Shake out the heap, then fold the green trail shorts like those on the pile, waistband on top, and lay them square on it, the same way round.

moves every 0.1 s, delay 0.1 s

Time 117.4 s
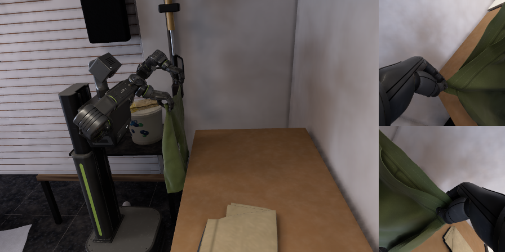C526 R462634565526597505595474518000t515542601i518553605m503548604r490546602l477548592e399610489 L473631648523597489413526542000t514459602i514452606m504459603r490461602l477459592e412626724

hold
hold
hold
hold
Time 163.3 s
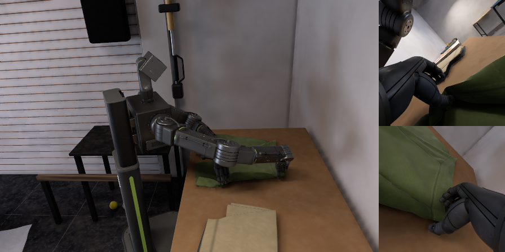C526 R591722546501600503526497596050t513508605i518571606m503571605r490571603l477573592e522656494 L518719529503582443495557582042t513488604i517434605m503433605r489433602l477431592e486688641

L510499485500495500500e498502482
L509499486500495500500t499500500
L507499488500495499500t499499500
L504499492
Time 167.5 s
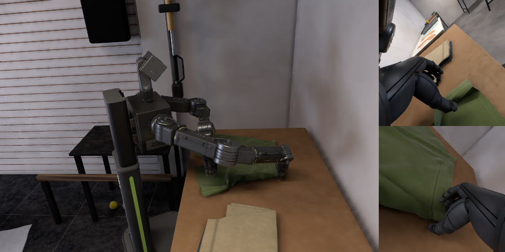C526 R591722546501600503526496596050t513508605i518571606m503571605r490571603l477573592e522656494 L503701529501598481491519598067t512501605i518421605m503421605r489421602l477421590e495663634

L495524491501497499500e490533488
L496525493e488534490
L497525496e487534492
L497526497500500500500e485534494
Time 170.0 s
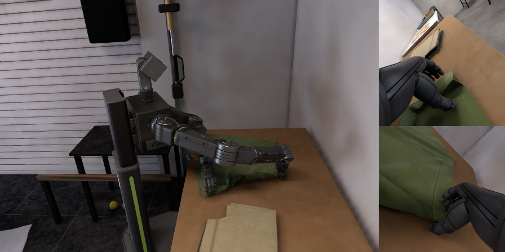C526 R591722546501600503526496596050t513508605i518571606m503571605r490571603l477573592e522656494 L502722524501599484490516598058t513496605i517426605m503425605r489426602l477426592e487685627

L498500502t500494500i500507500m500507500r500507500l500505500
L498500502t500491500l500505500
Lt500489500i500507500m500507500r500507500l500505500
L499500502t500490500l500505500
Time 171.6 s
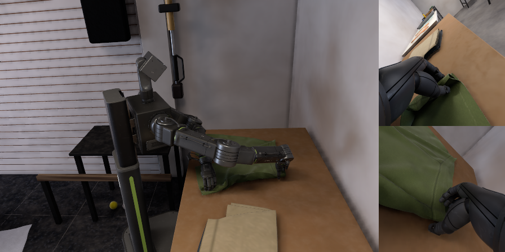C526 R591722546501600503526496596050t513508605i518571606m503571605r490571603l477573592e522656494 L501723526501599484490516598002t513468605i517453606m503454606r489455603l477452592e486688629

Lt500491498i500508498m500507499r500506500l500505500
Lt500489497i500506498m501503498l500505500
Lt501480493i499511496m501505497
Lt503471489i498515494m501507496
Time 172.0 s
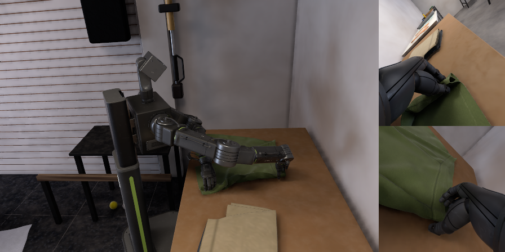C526 R591722546501600503526496596050t513508605i518571606m503571605r490571603l477573592e522656494 L501723526501599484490516598000t512468606i518455606m503457606r489461603l476459592e486688629

Lt503470488i498515494
hold
R499500501 Lt503470487i498516493m501509495
R499501501
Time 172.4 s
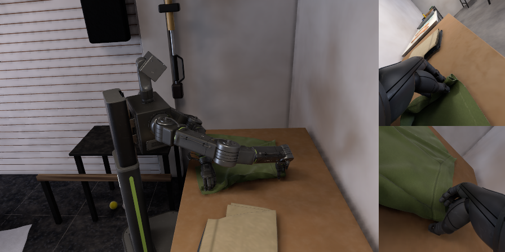C526 R591722546501600503526496596050t513508605i518571606m503571605r490571603l477573592e523656494 L501723526501599484490516598000t512467606i517455606m503457606r489462603l477460592e486688629

R499502501
hold
R498502500
Rt500502500i500498500m500497500r500497500l500497500
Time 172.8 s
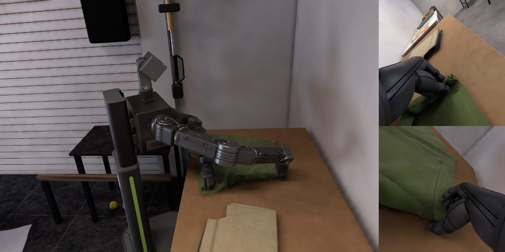C526 R591723546501600503526496596050t513508605i518571606m503571605r490571603l477573592e523657495 L501723526501599484490516598000t512466606i517454606m504457606r489462603l477460592e486688629

R499501501t500504500m500499500r500494500l500494500
Rt500510499i500495500m500498500
R500499503t500503500m500496500l500498500
Rt500503500m500498500r500496500l500497500
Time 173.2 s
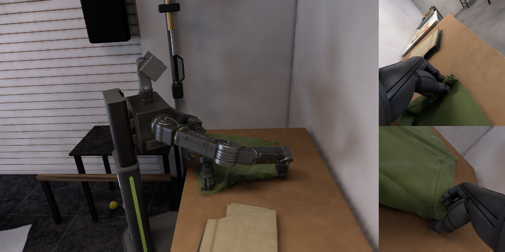C526 R592724546501600503526496596041t513514604i518567606m503569605r490566603l477567592e523657495 L501723526501599484490516598000t512466606i517454606m504457606r489462603l477460592e486688629

R499499503t501509498i500494499m500495499r500495500l500495500
R499499502t500504500i500495500m500496500r500495500l500495500
R499499502t500503500i500495500m500495500
R499500502t499501501i500496501m500496501r500496500l500496500
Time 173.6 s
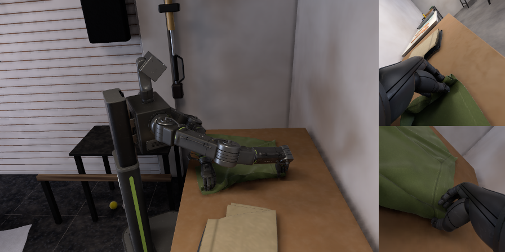C526 R592724547501600503526496596031t513519604i518562605m503564605r490561603l477562592e523657495 L501723526501599484490516598000t512466606i517454606m504457606r489462603l477460592e486688629

R499501503t500503500i500496500m500495500
Rt500504500i500494500m500495500r500495500l500495500
R499501502t500504500m500495500
R499501502t500504500i500494500m500495500r500495500l500495500
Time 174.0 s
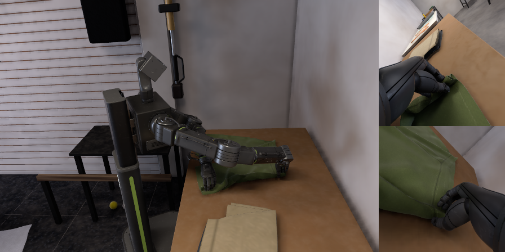C526 R592724548501600504526496596023t513522604i518557606m503558605r490556603l476558592e523657496 L501723526501599484490516598000t512466606i517454606m504457606r489462603l477460592e486688629

R500501502t500504500m500495500
Rt500504500i500494500m500495500r500495500l501495500
R499501501t500504500m500495500
R499502501t500505500i500493499m500495500r500495499l500495500
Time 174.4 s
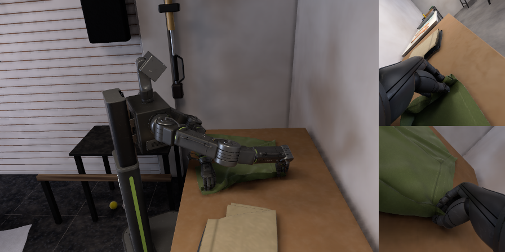C526 R592724549501600504526496596014t513526605i518551606m503553605r490551603l477552592e524658496 L501723526501599484490516598000t512466606i517454606m504457606r489462603l477460592e486688629

R499502502t499505500i500492499m500494500r500494499l500495500
Rt500506500m500494500r500494500l500495500
Rt500507500i500493499m500494500r500495500l500495500
R499501500i500493498m500494499r500495500l500495500
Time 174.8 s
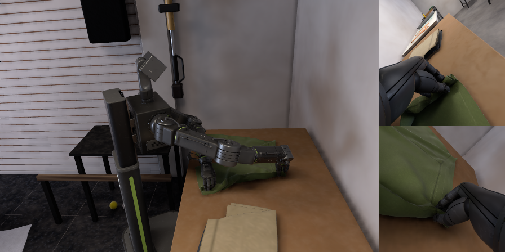C526 R592724549501600504526496596006t512528606i518546606m503547606r490544602l477546592e524658497 L501723526501599484490516598000t512466606i517454606m504457606r489462603l477460592e486688629

Rt500504498i500493498m500493499r500495500l500495500
Rt500504498i499498499m500493499l500496500
Rm501495499
Rt502517496i499495498m501498498
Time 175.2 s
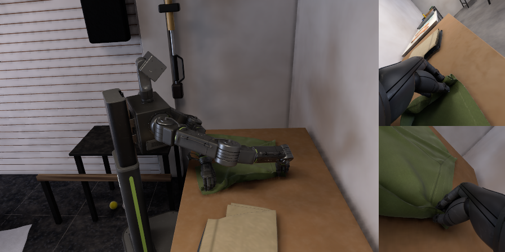C526 R592724549501600504526496596004t512526606i518544606m503542606r489539602l476541592e524658497 L501723526501599484490516598000t512466606i517454606m504457606r489462603l477460592e486688629

Rt503525492i499490496m501496497
Rt504530488i499487494m501494496
Ri498486494
Rt503528488
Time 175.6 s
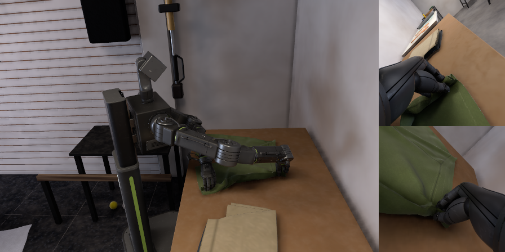C526 R592724549501600504526496596001t513529606i520543605m504544606r489539603l476540592e524658497 L501723525501599484490516598000t512466606i517454606m504457606r489462603l477460592e486688629

hold
hold
hold
R499498502 L497494505500501500500
R499494504 L495488510
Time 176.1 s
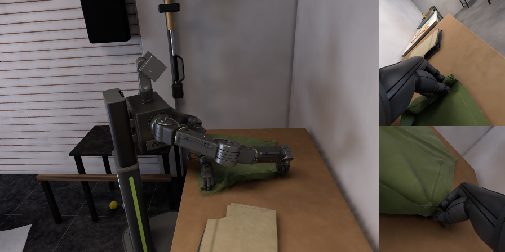C526 R592724549501600503526496596001t512530605i515544605m504544606r489539603l476540592e524658497 L501723526501599484490516598000t512466606i517454606m504457606r489462603l477460592e486688629

R499490506500501500500 L493483514499502500500
R499487507 L492481515499503500500
R499485507 L492481517
R500485507500501500500 L492480518500503500500
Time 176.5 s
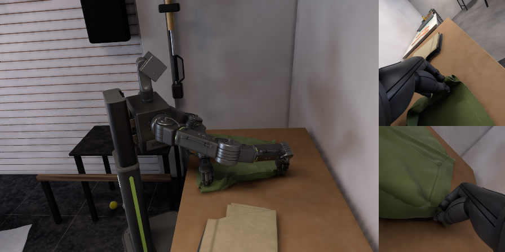C526 R592721551501600503527497596001t512530605i515544606m504544606r489539603l476540592e524656496 L499717530501598483492517598000t512466606i517454606m504457606r489462603l477460592e487687633

R501485509 L493479520500503500500
R501485510500501500500 L493479521500503500500
R501485512500502500500 L493478522500503500500
R501484514 L493478523500503500500e508482521
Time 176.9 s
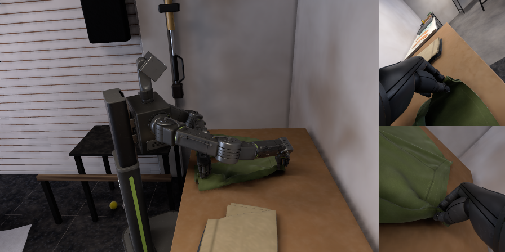C526 R593716554501600503528497596001t512530605i515544606m504544606r489539603l476540592e524655497 L497710536501598482495518598000t512466606i517454606m504457606r489462603l477460592e488684639

R501484516500502500500 L493477525500503500500e510474524
R501484517 L494476526500503500500e511467527
R501484518500502500500 L495476528500503500500e509466528
R501484518 L495476528500504501500e505472527
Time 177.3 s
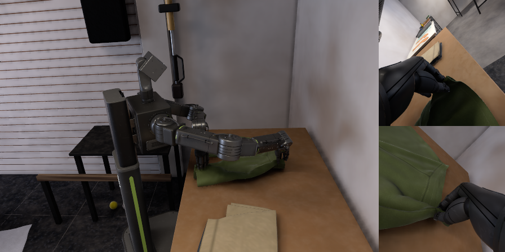C526 R593711559501600503530497595001t512530605i515544606m504544606r489539603l476540592e525652498 L494703545501598482499518598000t512466606i517454606m504457606r489462603l477460592e490677647

R501484519500502500500 L496477529501504501500
R501485519500502500500 L497477530501504501500
R502485519500502499500 L498478530500503500500
R502485519500503499500 L499478530
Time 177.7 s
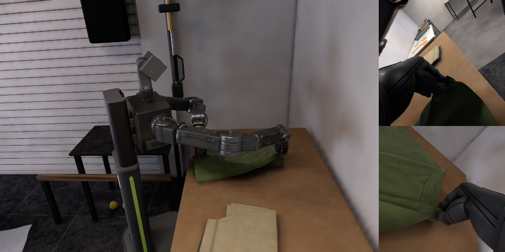C526 R594706565501600503532497595001t512530605i515544606m504544606r489539603l476540592e527650501 L493695555500598483503517598000t512466606i517454606m504457606r489462603l477460592e491669657

R501486520500503500500 L500479531499502500500
R501486519500503500500 L501479531500502500500
R501486519500503500500e506491512 L501480531500503501500
R502486519500503499500e506491512 L501480531
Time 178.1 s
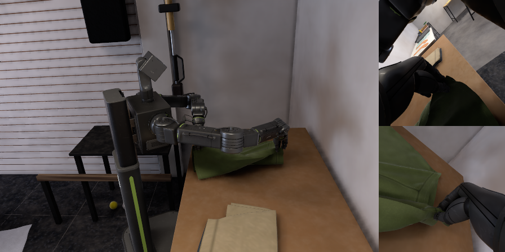C526 R595702572501600503535497593001t512530605i515544606m504544606r489539603l476540592e529648504 L493688565500598482505518598000t512466606i517454606m504457606r489462603l477460592e488666666

R502486518500503500500e506490513 L501481531500502501500
R501487518500503500500 L501481531499502500500
R501488518500503500500 L501482530
R501488518500503499500 L502483530499502500500
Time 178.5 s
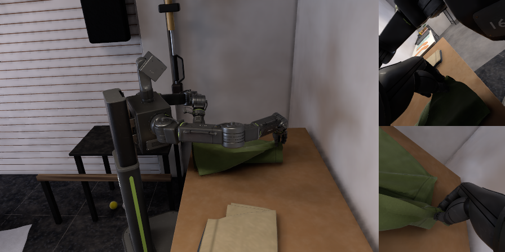C526 R595697578501600503539497592001t512530605i515544606m504544606r489539603l476540592e530644508 L493681576499598481508519598000t512466606i517454606m504457606r489462603l477460592e484663675

R501489517500503499500 L502484529
R501490516500503500500 L502485528500502500500
R501490516 L502486527500502500500
R501490516500502500500 L502487526
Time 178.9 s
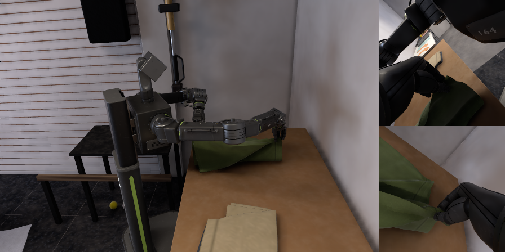C526 R596694584501600503542497591001t512530605i515544606m504544606r489539603l476540592e532642511 L494676585499598480509520598000t512466606i517454606m504457606r489462603l477460592e479662682

R501491515500502499500 L503488525500502501500
R501492514500503499500 L503488524
R501493513 L502489523
R500493512500502500500 L502490521499501500500
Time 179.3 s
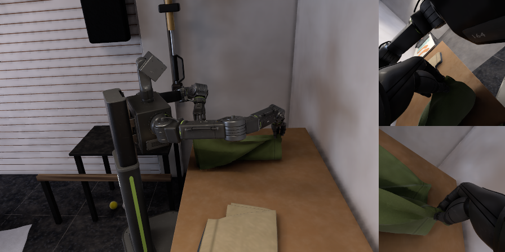C526 R597691589502600503544497590001t512530605i515544606m504544606r489539603l476540592e533641515 L495671594497598480511520597000t512466606i517454606m504457606r489462603l477460592e475661688

R500495508 L501494515
R499497505
L499499502
hold
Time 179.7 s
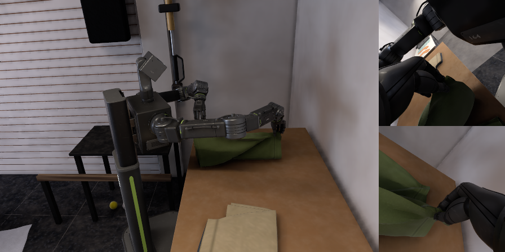C526 R597690591501600503545497589001t512530605i515544606m504544606r489539603l476540592e533640518 L495670599497598479512521597000t512466606i517454606m504457606r489462603l477460592e472661691

hold
hold
hold
hold
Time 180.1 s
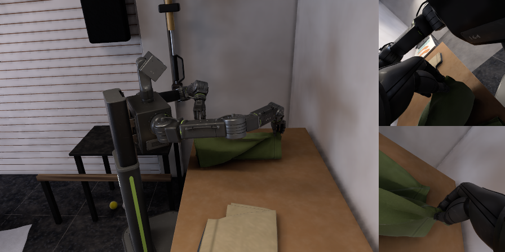C526 R597690591502600503545497589001t512530605i515544606m504544606r489539603l476540592e533640518 L495670599497598479512521597000t512466606i517454606m504457606r489462603l477460592e472661691

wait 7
L499499501
R499500504500501500500 L500501506
R500501508 L501504513e490501510
R500502511500502500500 L501506518e485496516
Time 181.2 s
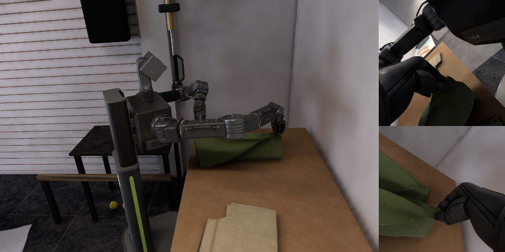C526 R597690592501600503546497589001t512530605i515544606m504544606r489539603l476540592e533640518 L495670599497598479512521597000t512466606i517454606m504457606r489462603l477460592e472661691

R501503513500503500500 L502508521e482493519
R501503514501503499500 L502508523499499500500
R501504514501503499500 L502508523
R501504515501503499500 L502509524
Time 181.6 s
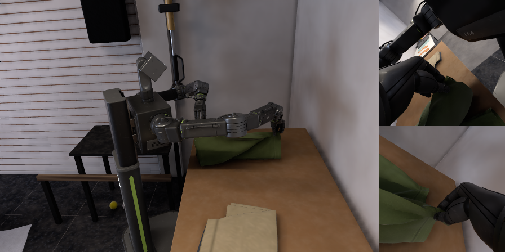C526 R597692596501600503548497588001t512530605i515544606m504544606r489539603l476540592e534640521 L496672606498598478512522597000t512466606i517454606m504457606r489462603l477460592e466660696

R501505516500503500500 L503510525
R501505516500503500500 L503511526499500500500
R501506516500503499500 L503512527499499500500e478502514
R501506516501504499500 L503513528e477496515
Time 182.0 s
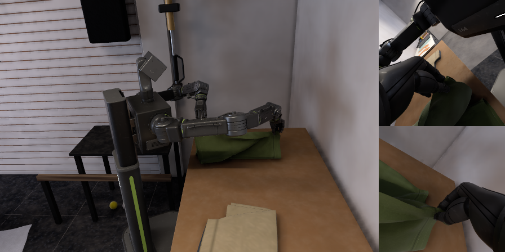C526 R598693601502600503551496586001t512530605i515544606m504545606r489539603l476540592e535641526 L497676614497597477511523597000t512466606i517454606m504457606r489462603l477460592e459663700

R502506517501504499500 L503513528e478495514
R502506517501504500500 L503514528499499500500
R502507517500504500500 L503514528
R502507517500504499500e503501521 L503515529
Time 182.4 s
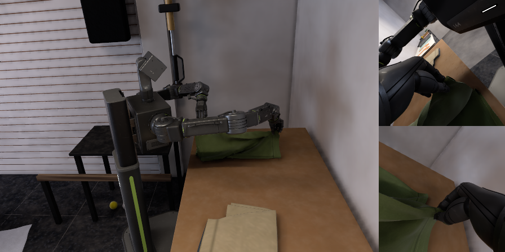C526 R599696607502600504555495584001t511530605i515544606m504545606r489539603l476540592e536641531 L498680624498597476510524597000t512466606i517454606m504457606r489462603l477460592e451662705

R502508517500504499500e502501521 L503515529499500500500e482500508
R501508517500504499500 L503516528e483496508
R501508516501504499500 L504516528499499500500e484497507
R502508515500504499500 L504516527
